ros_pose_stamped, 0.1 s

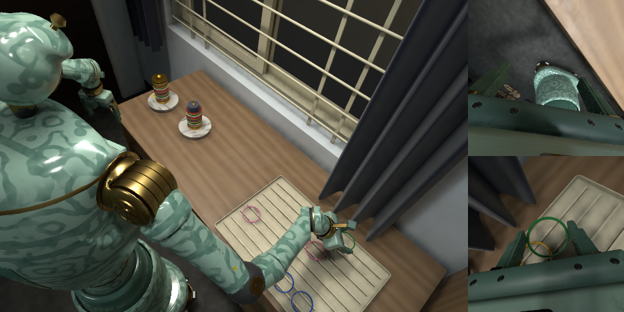R 389 -715 74, 31 -66 -68, -90 -43 0, 67. L 423 279 166, 1 0 -100, 17 -98 0, 110. Base. Camera -132 -501 980, 58 23 -78, 42 -90 5
right_pose: {position: {x: 0.3886, y: -0.7147, z: 0.0740}, orientation: {x: 0.774, y: -0.491, z: 0.339, w: 0.214}}
right_gripper: {position: 0.0671}
left_pose: {position: {x: 0.4227, y: 0.2793, z: 0.1656}, orientation: {x: -0.996, y: -0.087, z: -0.004, w: 0.001}}
left_gripper: {position: 0.1100}
base: {forward: 0.0000, left: 0.0000, turn_left: 0.000}

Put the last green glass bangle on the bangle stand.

right_pose: {position: {x: 0.4067, y: -0.6655, z: 0.0837}, orientation: {x: 0.801, y: -0.446, z: 0.350, w: 0.194}}
right_gripper: {position: 0.0640}
left_pose: {position: {x: 0.4228, y: 0.2794, z: 0.1654}, orientation: {x: -0.996, y: -0.087, z: -0.004, w: 0.001}}
